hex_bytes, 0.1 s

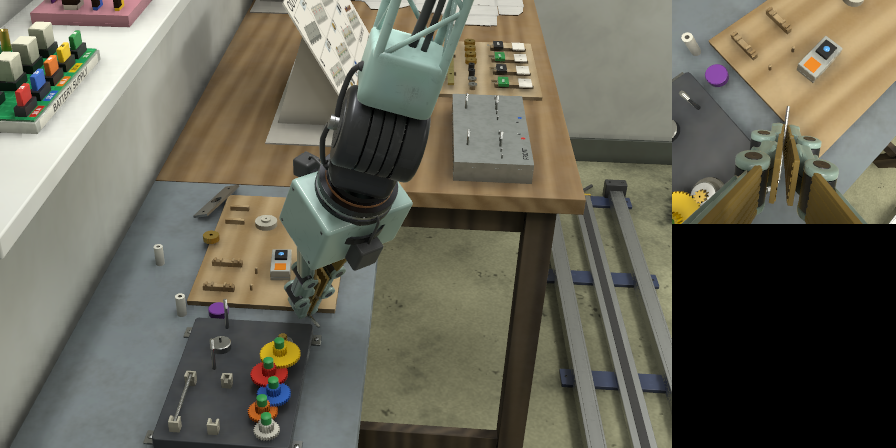R -43 717 964, -25 89 37, 83 0 56, 3. Base. Camera 759, 0 53 85, 100 0 0

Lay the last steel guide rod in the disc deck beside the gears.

82F7C773C7D37F182AFFF800800800
